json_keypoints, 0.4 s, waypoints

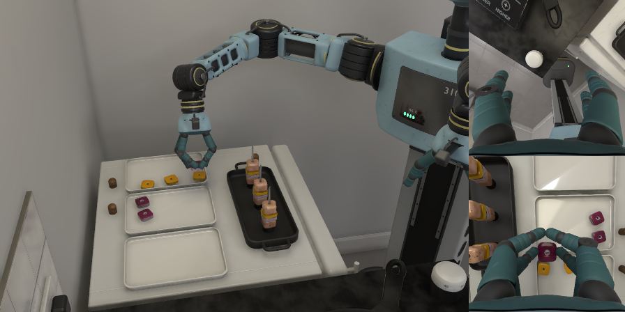R 499 -415 116, 25 32 -91, 80 -59 1, 0, tips 19 -9 128, 19 6 126, -19 22 131, -19 -21 131. L 398 163 284, 0 0 -100, 0 -100 0, 112, tips 19 66 131, 19 -66 131, -19 -66 131, -19 66 131. Base. Camera 1164 384 837, -59 -59 -56, -70 71 -1
{"right": {"points": [468.5, -454.1, 225.8, 490.7, -409.4, 116.3, 506.8, -421.3, 116.5], "thumb": [18.6, -9.2, 127.8], "index": [18.6, 5.8, 125.9], "middle": [-18.6, 22.1, 130.7], "ring": [-18.6, -21.4, 130.8]}, "left": {"points": [398.7, 163.0, 403.9, 398.3, 97.4, 283.8, 398.3, 229.1, 284.0], "thumb": [18.6, 66.1, 131.0], "index": [18.6, -66.1, 131.1], "middle": [-18.6, -66.1, 131.1], "ring": [-18.6, 66.1, 131.0]}, "base": [0.0, 0.0, 0.000]}

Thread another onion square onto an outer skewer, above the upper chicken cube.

{"right": {"points": [371.6, -392.6, 289.3, 393.3, -347.9, 179.6, 409.1, -360.1, 179.6], "thumb": [18.6, -8.4, 127.1], "index": [18.6, 4.1, 125.0], "middle": [-18.6, 5.9, 125.4], "ring": [-18.6, -5.1, 125.4]}, "left": {"points": [399.3, 162.9, 403.6, 399.2, 97.2, 283.5, 399.2, 228.9, 283.7]}, "base": [0.3, -0.1, 0.000]}
